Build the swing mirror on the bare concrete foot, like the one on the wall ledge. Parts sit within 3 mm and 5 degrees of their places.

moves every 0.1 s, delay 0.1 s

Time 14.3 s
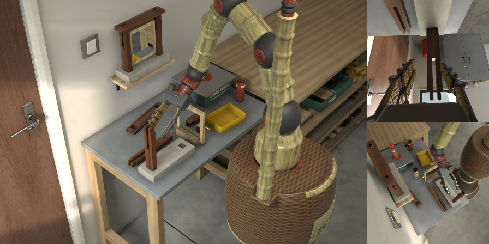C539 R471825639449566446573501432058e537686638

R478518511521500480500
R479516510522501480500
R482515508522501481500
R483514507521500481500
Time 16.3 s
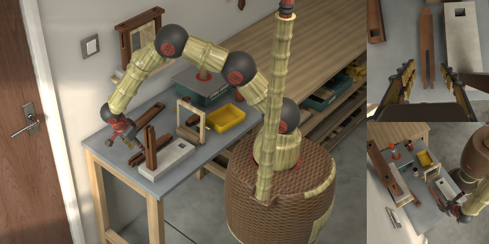C539 R451854643528591531574501432058e492705606

R501513500
R500517500
R500518500500500500500
R501516500
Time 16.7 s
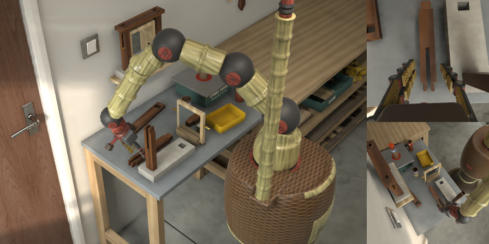C539 R450861643528591531573500432058e489711607

R502511500
R501505500
hold
hold
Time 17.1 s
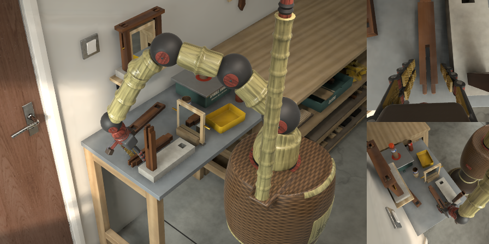C539 R450864643528591531573500432058e487713607

hold
R501499500500500500460
R501499500500500500460
R501498500500500500460
hold
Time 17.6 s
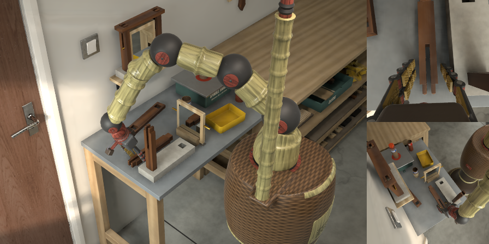C539 R450864643529591531573500432058e487714607

R502498500
hold
R501498500500500500460
R501498500500500500460
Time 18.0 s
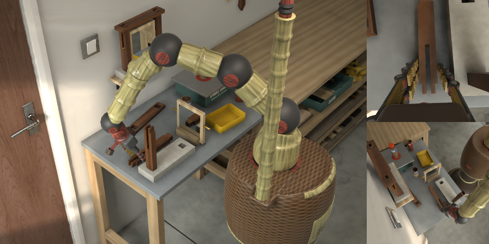C539 R450864643529591531573500432040e487713607

R501498500500500500490
R502498500500500500490
R501498500500500500490
hold
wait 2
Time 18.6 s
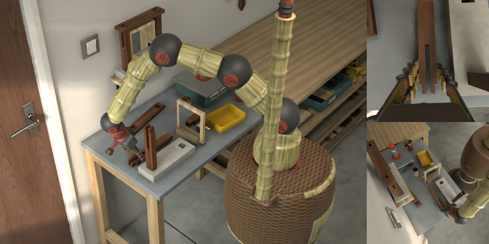C539 R450864643529591531573500432039e487714607

hold
R502492500
R502484501500500501500
R504470502497500504500
R506458504493500506500
R510450508488500510500
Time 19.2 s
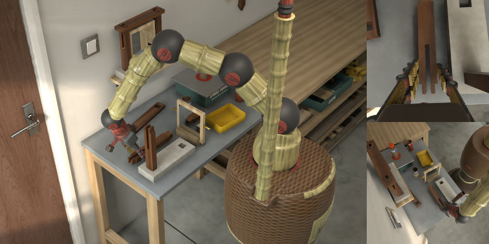C539 R451857643525593528574501432039e494703608

R514450510484500514500
R518453512481500517500
R520455513480499517500
R523457513479499517500
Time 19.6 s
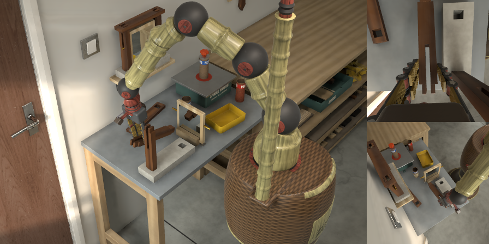C539 R457837647504600506574501433039e516683617

R525458512479499518500
R529460512479499518500
R533461511479499518500
R537463510479500519500
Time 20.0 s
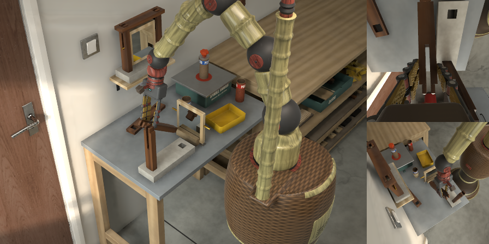C539 R468820652479595477575500434039e536674625

R539466510479500519500
R541471509479500518500
R540475509479501518500
R539483507479501518500
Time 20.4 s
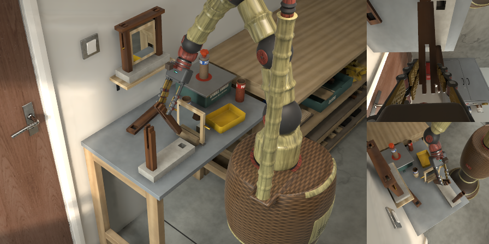C539 R484807656456575451575501433039e551674636

R537490506480501518500
R530501505483500515500
R522510503488500511500
R513513500493500506500
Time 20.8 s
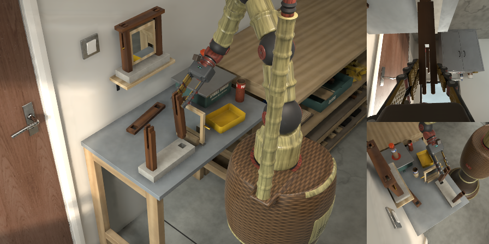C539 R498805659441548436574501432039e558685652

R506510499497500503500
R502505498
R501501498500500500500
hold
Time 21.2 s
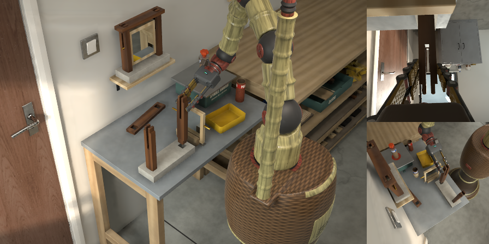C539 R500810659439543434574501432039e559688656

hold
R500501499
R500504499
R500508498
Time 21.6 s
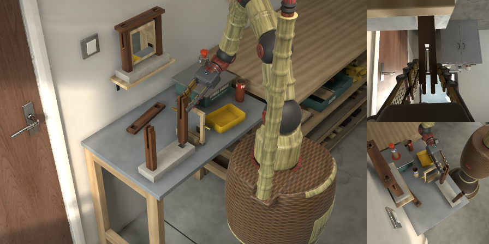C539 R500810659439543434574500432039e559689656

R500511498
R500512499
R500512499
R501513499
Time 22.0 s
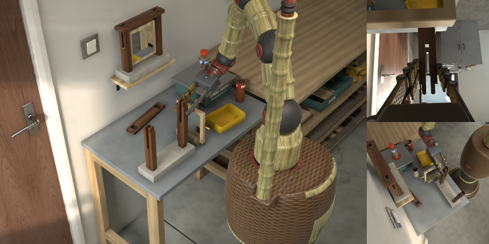C539 R500815659439543434574501432039e557693660

R500513498
R500509499
R500505498
R501502499
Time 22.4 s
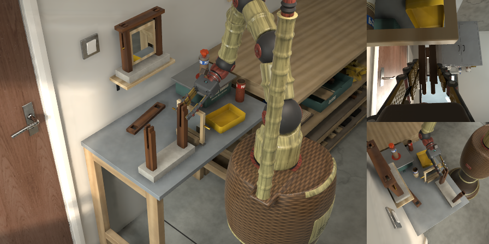C539 R500820659439542433574500432039e557696662

hold
hold
hold
R500502498501500499519
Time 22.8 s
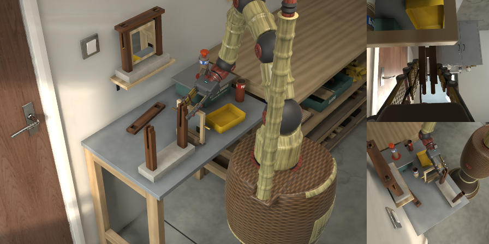C539 R500820660438542433573500432039e557697662

hold
hold
hold
hold
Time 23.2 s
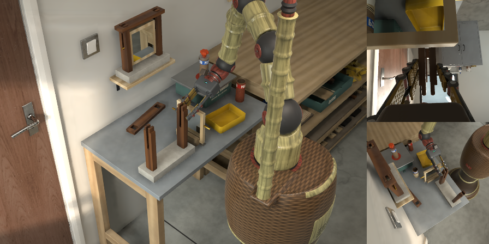C539 R500821660439543434573500432047e557697662

hold
hold
hold
hold
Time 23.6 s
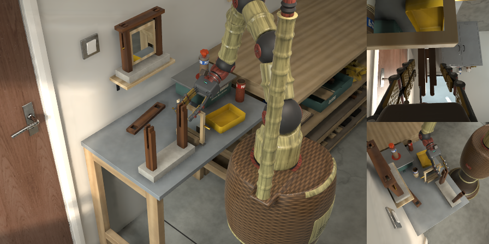C539 R500821659439543434573500432058e557697662

hold
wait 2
R500499498
Re496499505
hold
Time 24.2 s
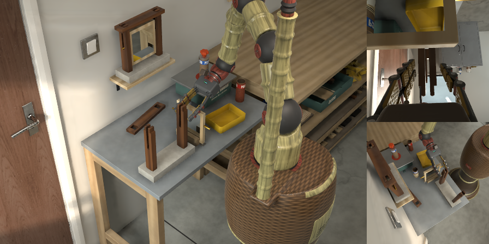C539 R500821659439543434573500432058e557697662

hold
hold
R503495501
R508491506
R514485513502498498500
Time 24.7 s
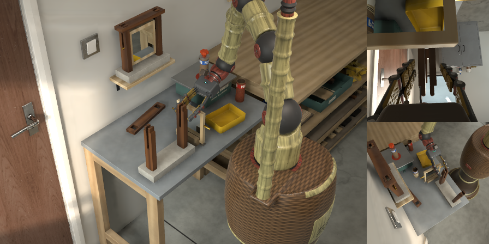C539 R501820660439543434573500432058e558696662

R519482519505495496500
R518481519510489493500
R515484516513484491476
R509489511516481489500
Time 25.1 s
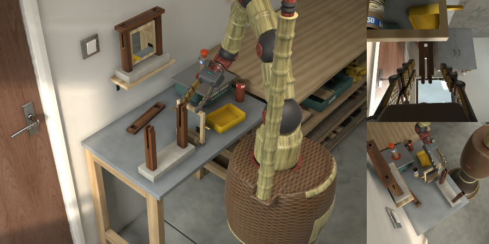C539 R508814668449553432580501440058e559688658

R504494506519479489500
R502497503520477491500
R502498502521476492500
R503498502521475494500
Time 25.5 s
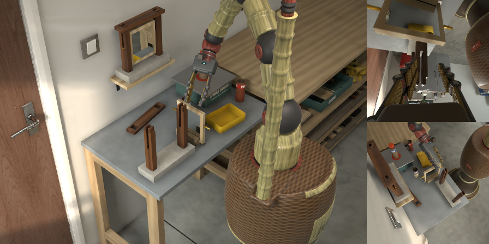C539 R510812671478576438595501468040e552680647

R502497502521474496500
R502497502520472499500
R502496502520470500500
R501495503520469502500
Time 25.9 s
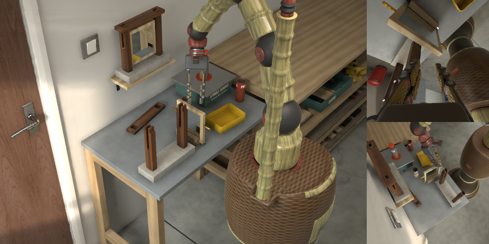C539 R511812672499590457600502501034e549675638

R501494503519468505500
R501495504517467507500
R501498505515467508500
R500506505512471507500
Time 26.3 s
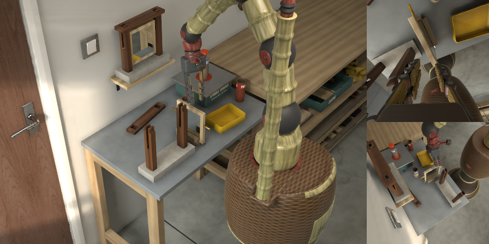C539 R511810674506599488586501552034e552667622

R500513504509478506500
R500514502505487504500e497502504
R500510501502494502500e496502506
R501505500e496502505
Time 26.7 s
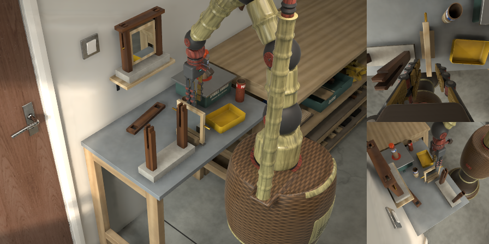C539 R510815676501600499569500573034e552667621

Re498502503
hold
hold
hold
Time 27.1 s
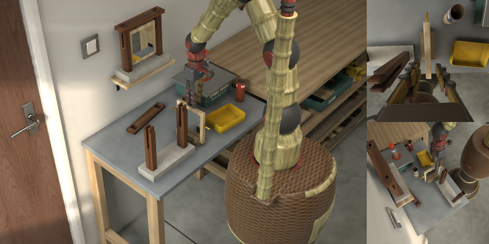C539 R511816676500600500567500574034e552667622

hold
R500499500
R501499500
R501499500
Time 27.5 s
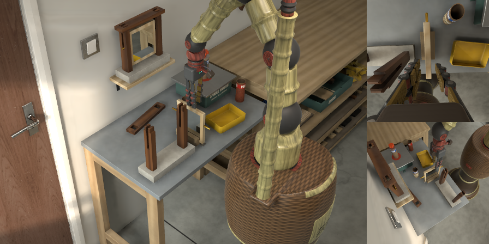C539 R510816676500600500568500574034e551667622

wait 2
R501502499501500501500
R501507499
R501513499
R500517500
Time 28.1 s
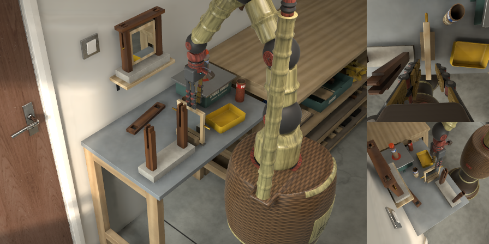C539 R511819676500600500568500574034e550668624

R500517500
R501515500
R501510499
R501505499
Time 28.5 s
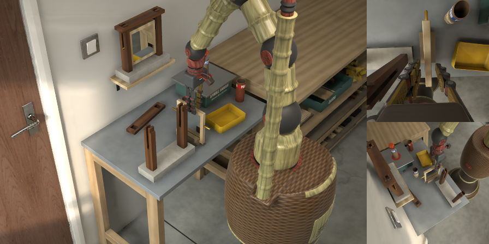C539 R510826676500600500568500574034e548672628

R501501499
hold
hold
hold
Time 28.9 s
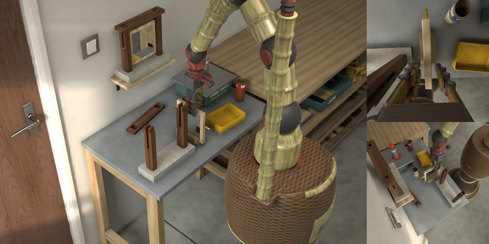C539 R510827676500600500568500574034e547672628

R501498499500500500466
hold
hold
hold
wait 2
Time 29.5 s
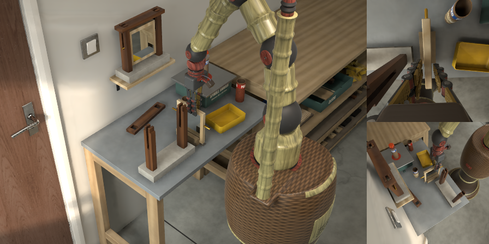C539 R510827676500600500568500574017e547672628

hold
hold
hold
hold
R500494500
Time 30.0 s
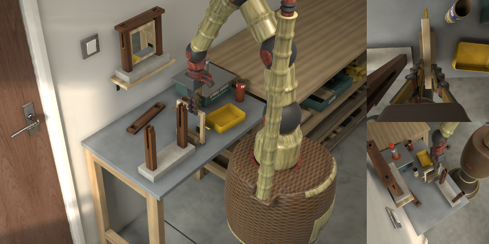C539 R510827676500600500568500574016e547672628

R500487500
R500476500
R500466500500501500500
R498455502501505501500
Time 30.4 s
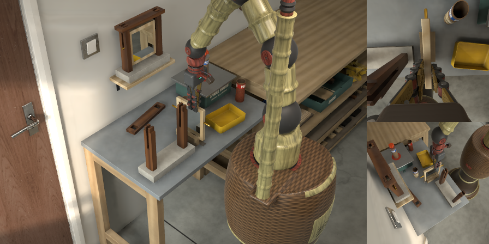C539 R510819676500600500568500573016e551668623

R494450505501508501500
R487446509502514501500
R481445511502520501500
R474446510502526502500
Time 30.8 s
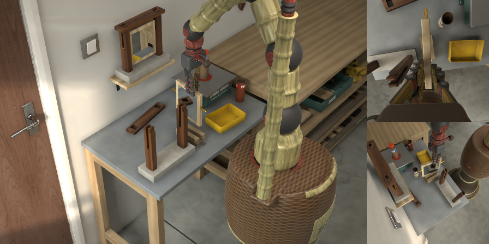C539 R505798679499600502581499559016e556662615

R469450507502529502500
R465458498502532502500
R462467488502533501500
R461479476502533501500
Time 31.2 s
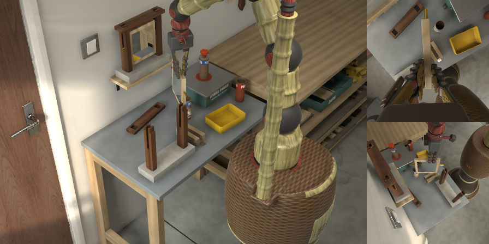C539 R491781679500600505599499517016e555660610

R461489466500533501500
R463499459499534501500
R466506455499534502500
R471511454498534502500
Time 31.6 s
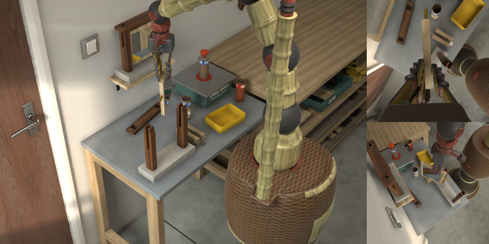C539 R475781663502600504595499469016e549660606

R477511454498532502500
R487509460498526502500
R497507466499519502500
R505503477499511501500
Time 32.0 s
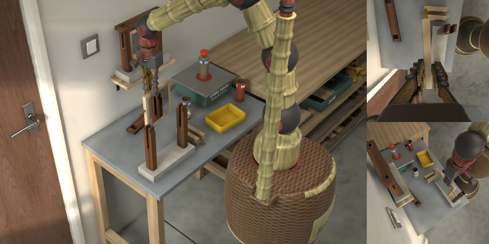C539 R468785646501600501577500436016e546660602

R506500487499505501500
R505498495499502500500
hold
R501498501
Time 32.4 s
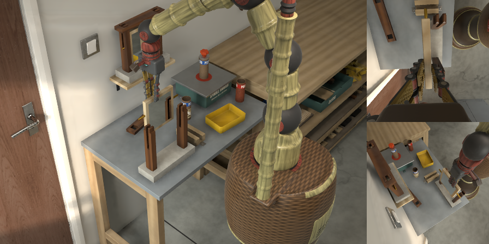C539 R469786642500600500573500432016e548660600

hold
hold
hold
R503497500
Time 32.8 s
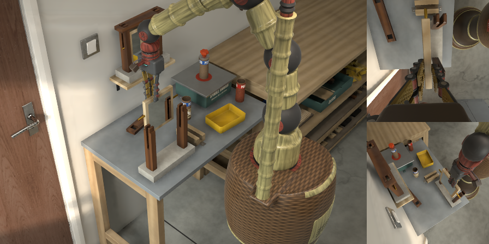C539 R469786642500600500573500432016e548660600

R503497500
hold
R502497501
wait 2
R505497497501500500500
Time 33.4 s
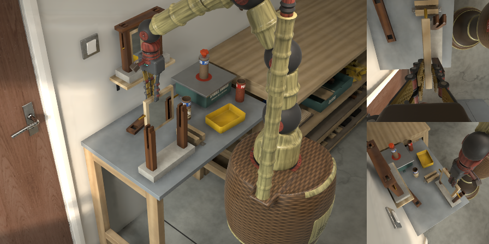C539 R470786642500600500573500432016e548660600

R508497493
R512498488
R515498486501500499500
R515500486
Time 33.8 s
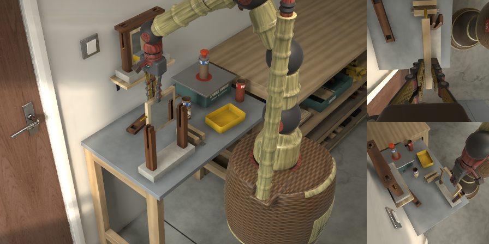C539 R473786639500600501573501432016e552658598

R512502489
R509506493
R505508497
R502513499
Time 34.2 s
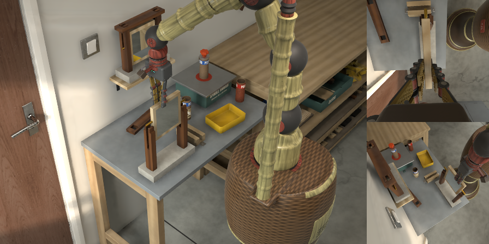C539 R477789635501600502573501432016e553658596

R502519500
R502528500
R502534500
R502537500
